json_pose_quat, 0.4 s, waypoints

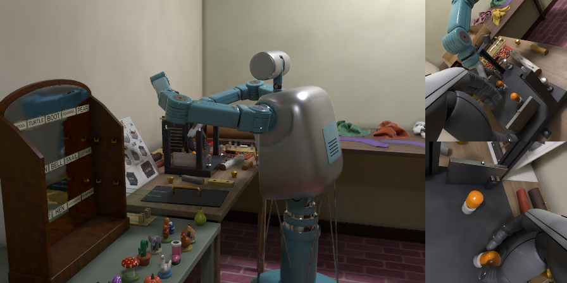R 564 -95 83, -20 -23 -95, 61 73 -31, 24, tips 16 26 125, 24 66 125, 6 66 125. L 539 144 252, 0 1 -100, -1 100 1, 52, tips 15 -14 124, 24 -80 125, 7 -80 125. Base. Camera -632 1909 644, 48 -85 -22, -87 -49 0
{"right": {"position": [0.564, -0.095, 0.083], "rotation": [0.055, -0.339, -0.928, 0.145], "gripper": 0.024, "thumb": [0.016, 0.026, 0.125], "index": [0.024, 0.066, 0.125], "middle": [0.006, 0.066, 0.125]}, "left": {"position": [0.539, 0.144, 0.252], "rotation": [0.002, 0.003, -1.000, -0.003], "gripper": 0.052, "thumb": [0.015, -0.014, 0.124], "index": [0.024, -0.080, 0.125], "middle": [0.007, -0.080, 0.125]}, "base": [0.000, 0.000, 0.000]}

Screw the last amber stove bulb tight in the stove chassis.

{"right": {"position": [0.564, -0.095, 0.084], "rotation": [-0.014, 0.088, -0.984, 0.157], "gripper": 0.031, "thumb": [0.015, 0.023, 0.125], "index": [0.024, 0.069, 0.125], "middle": [0.006, 0.070, 0.125]}, "left": {"rotation": [0.002, 0.000, -1.000, -0.003], "thumb": [0.015, -0.013, 0.124], "index": [0.024, -0.081, 0.125]}}
